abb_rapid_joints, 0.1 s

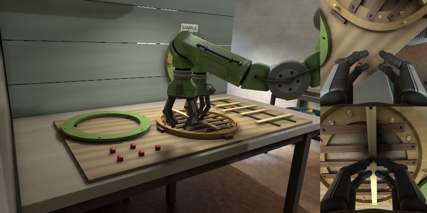R joints 5 -1 60 51 122 145 82, 539 -236 57, -1 0 -100, 82 58 -1, 3, tips 18 -9 145, 18 10 145, -18 10 145, -18 -12 146. L joints -24 51 -1 62 123 144 132, 612 -38 91, 0 0 -100, -97 25 0, 24, tips 18 20 147, 18 -20 146, -18 -19 146, -18 20 146. Torso joints 670. Base. Camera 636 739 350, 6 -97 -25, -100 -7 3
T_ROB_R: MoveAbsJ [4.7,-0.6,60.2,51.5,122.0,145.0,82.1], vmax, fine, tool0;
T_ROB_R: g_MoveTo 3.0;
T_ROB_R: Set_thumb [18.4,-9.2,144.8];
T_ROB_R: Set_index [18.4,9.8,144.7];
T_ROB_R: Set_middle [-18.4,9.8,145.0];
T_ROB_R: Set_ring [-18.4,-11.8,145.6];
T_ROB_L: MoveAbsJ [-24.0,50.7,-1.2,61.6,122.8,144.2,132.2], vmax, fine, tool0;
T_ROB_L: g_MoveTo 23.6;
T_ROB_L: Set_thumb [18.4,19.8,146.8];
T_ROB_L: Set_index [18.4,-19.7,146.4];
T_ROB_L: Set_middle [-18.4,-19.4,146.2];
T_ROB_L: Set_ring [-18.4,19.8,146.3];
Set_torso [670.5];
Set_base [0.0,0.0,0.0];

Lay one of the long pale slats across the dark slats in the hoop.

T_ROB_R: MoveAbsJ [4.8,-0.5,59.4,51.8,122.6,144.4,82.5], vmax, fine, tool0;
T_ROB_R: g_MoveTo 0.0;
T_ROB_R: Set_thumb [18.4,2.8,138.8];
T_ROB_R: Set_index [18.4,-9.1,134.7];
T_ROB_R: Set_middle [-18.4,-9.2,135.4];
T_ROB_R: Set_ring [-18.4,9.4,135.2];
T_ROB_L: MoveAbsJ [-24.0,50.7,-1.2,61.7,122.8,144.3,132.1], vmax, fine, tool0;
T_ROB_L: Set_thumb [18.4,20.3,146.6];
T_ROB_L: Set_index [18.4,-19.4,146.3];
T_ROB_L: Set_middle [-18.4,-19.3,146.3];
T_ROB_L: Set_ring [-18.4,20.4,146.3];
Set_base [0.0,-0.1,0.0];
